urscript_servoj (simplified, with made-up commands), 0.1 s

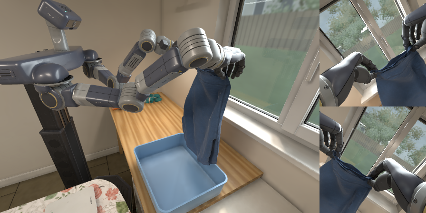R joints 14 94 34 41 25 -89 -46, 710 -297 1404, 45 40 -80, 70 40 59, 0, tips 16 36 124, 22 52 126, 6 50 126, -12 47 122, -28 49 109. L joints -49 89 10 45 -57 -71 37, 658 -152 1403, 60 -2 -80, -80 -12 -59, 0, tips 14 -39 125, 24 -51 126, 7 -52 127, -12 -47 121, -28 -49 109. Torso joints 692. Base. Camera 440 -788 1542, 7 88 -46, 100 -8 0
right: servoj([0.2415, 1.6357, 0.5957, 0.7171, 0.4361, -1.5615, -0.8042])
right: rq_move(254)
right: set_thumb([0.016, 0.036, 0.124])
right: set_index([0.022, 0.052, 0.126])
right: set_middle([0.006, 0.050, 0.126])
right: set_ring([-0.012, 0.047, 0.122])
right: set_little([-0.028, 0.049, 0.109])
left: servoj([-0.8545, 1.5448, 0.1764, 0.7899, -1.0020, -1.2423, 0.6467])
left: rq_move(255)
left: set_thumb([0.014, -0.039, 0.125])
left: set_index([0.024, -0.051, 0.126])
left: set_middle([0.007, -0.052, 0.127])
left: set_ring([-0.012, -0.047, 0.121])
left: set_little([-0.028, -0.049, 0.109])
set_torso([0.692])
set_base([0.000, 0.000, 0.0000])

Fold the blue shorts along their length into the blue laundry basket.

right: servoj([0.2372, 1.6340, 0.5944, 0.7262, 0.4354, -1.5647, -0.7998])
right: rq_move(255)
right: set_thumb([0.019, 0.066, 0.110])
right: set_index([0.019, 0.033, 0.118])
right: set_middle([0.005, 0.041, 0.121])
right: set_little([-0.028, 0.050, 0.109])
left: servoj([-0.8550, 1.5426, 0.1771, 0.8004, -1.0000, -1.2456, 0.6388])
left: rq_move(254)
left: set_thumb([0.018, -0.069, 0.110])
left: set_index([0.019, -0.036, 0.118])
left: set_middle([0.005, -0.040, 0.121])
set_base([0.000, 0.000, -0.0002])
